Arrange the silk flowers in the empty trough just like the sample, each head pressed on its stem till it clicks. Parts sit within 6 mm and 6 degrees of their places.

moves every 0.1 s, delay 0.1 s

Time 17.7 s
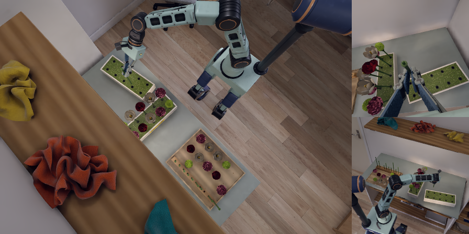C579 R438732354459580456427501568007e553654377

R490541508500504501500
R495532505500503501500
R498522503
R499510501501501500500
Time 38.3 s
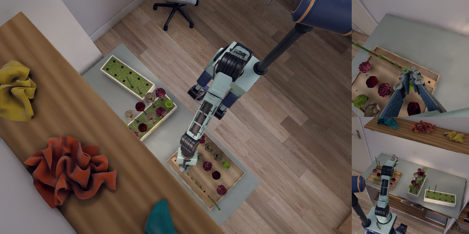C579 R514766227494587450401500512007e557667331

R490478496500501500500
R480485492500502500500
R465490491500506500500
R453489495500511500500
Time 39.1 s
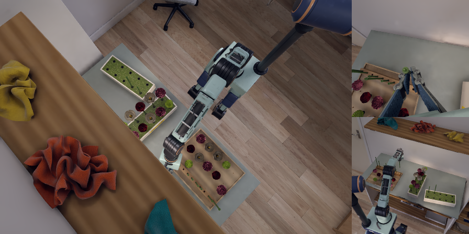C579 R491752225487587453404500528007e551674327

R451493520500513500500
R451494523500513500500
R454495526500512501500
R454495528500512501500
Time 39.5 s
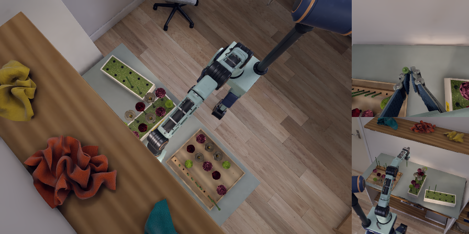C579 R467748234476587458413500549007e544679326

R456496531500512500500
R457497532500511500500
R459497534501510500500
R459497536501511500500
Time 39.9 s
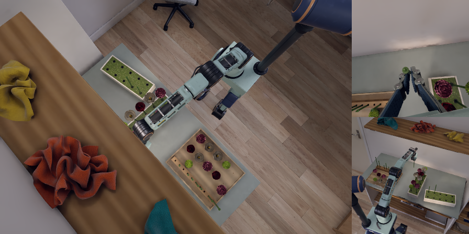C579 R447747248469587462423500564007e537683329

R462498537500510500500
R463498539500510500500
R465498542500510500500
R468500542500509500500
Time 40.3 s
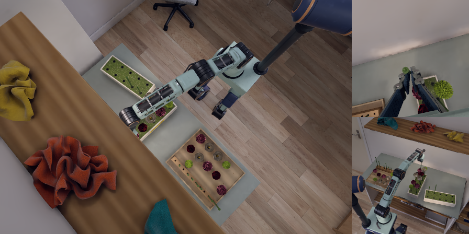C579 R432745262465588467432500574007e530688333

R471500545500508501500
R472500547501507501500
R476500548501505500500
R480501548
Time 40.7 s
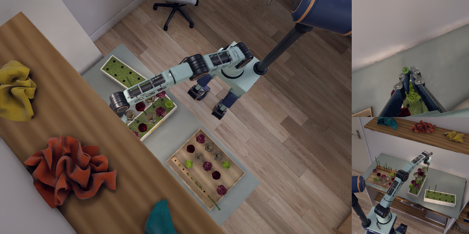C579 R419745282461588472442500582007e525688340

R483502551
R487501552
R491502553e501486523
R495503553
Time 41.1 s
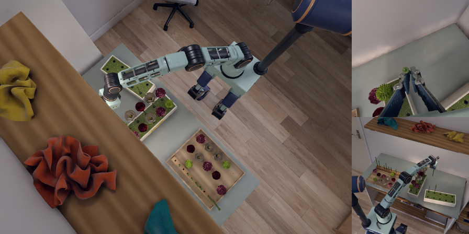C579 R410746306460588474445500583007e522685351

R500504552
R502504554
R506503552
R509504553
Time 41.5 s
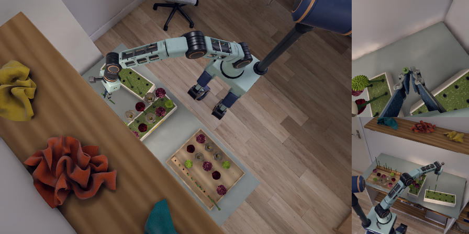C579 R409747327460588474445500583007e524678361

R511504553
R513505551
R514505548
R514506543
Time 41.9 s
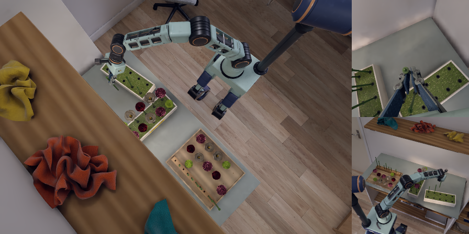C579 R413749350460588474445500584007e528671373

R511505531
R507505519
R504503509
hold
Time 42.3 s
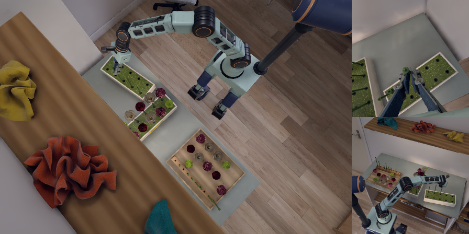C579 R419752366460588474445500583007e532668379

R500500500
hold
hold
R500504500
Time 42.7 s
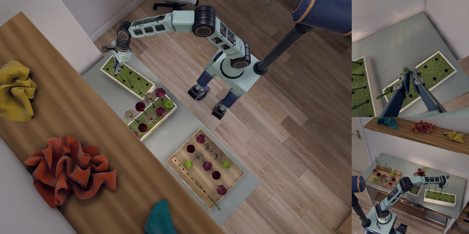C579 R420752367460588474445500584007e532668379

R500508500
R500509500
R500507500
R500508500
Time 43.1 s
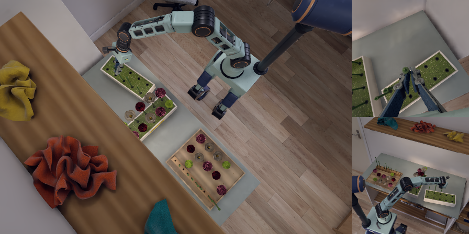C579 R420755367460588474445500584007e531668380

R500509500
R500506500
hold
hold
